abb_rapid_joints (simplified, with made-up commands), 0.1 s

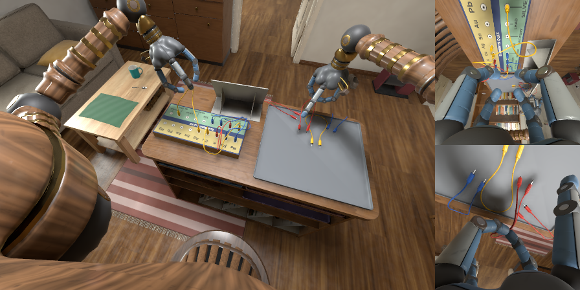R joints 28 88 -96 63 90 -81 -32, 873 -215 122, 4 1 -100, 39 92 3, 0, tips 0 -9 165, 135 0 167, 0 6 166, -136 0 165. L joints 67 72 -69 103 102 -96 -99, 645 327 250, 1 -52 -86, 70 61 -36, 49, tips 0 35 179, 34 0 179, 0 -34 179, -34 1 179. Torso joints 290. Base. Camera 105 24 722, 52 17 -83, 31 -95 0
T_ROB_R: MoveAbsJ [28.5,88.4,-95.9,62.9,90.4,-81.3,-32.2], v10, fine, tool0;
T_ROB_R: g_MoveTo 0.0;
T_ROB_R: Set_thumb [0.0,-8.7,165.0];
T_ROB_R: Set_index [134.6,-0.3,167.2];
T_ROB_R: Set_middle [-0.3,6.1,166.4];
T_ROB_R: Set_ring [-136.1,0.1,165.2];
T_ROB_L: MoveAbsJ [67.3,72.0,-69.5,102.6,102.3,-95.6,-99.0], v10, fine, tool0;
T_ROB_L: g_MoveTo 49.5;
T_ROB_L: Set_thumb [0.0,34.8,179.0];
T_ROB_L: Set_index [34.4,-0.5,179.1];
T_ROB_L: Set_middle [0.0,-34.3,178.7];
T_ROB_L: Set_ring [-34.3,0.5,178.7];
Set_torso [289.9];
Set_base [0.0,0.0,0.0];

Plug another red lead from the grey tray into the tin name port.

T_ROB_R: MoveAbsJ [31.3,91.1,-93.4,68.8,92.8,-84.2,-30.9], v400, fine, tool0;
T_ROB_R: Set_thumb [0.0,-0.4,157.9];
T_ROB_R: Set_index [129.6,-0.3,170.2];
T_ROB_R: Set_middle [-0.2,-6.5,157.3];
T_ROB_R: Set_ring [-128.1,0.1,170.2];
T_ROB_L: MoveAbsJ [67.3,72.0,-69.6,102.6,102.2,-95.6,-99.0], v10, fine, tool0;
T_ROB_L: g_MoveTo 49.8;
T_ROB_L: Set_thumb [0.0,34.3,179.0];
T_ROB_L: Set_index [34.5,-0.5,179.1];
T_ROB_L: Set_middle [0.0,-34.4,178.2];
T_ROB_L: Set_ring [-34.4,0.5,178.6];
Set_torso [290.9];
Set_base [0.1,0.0,0.0];
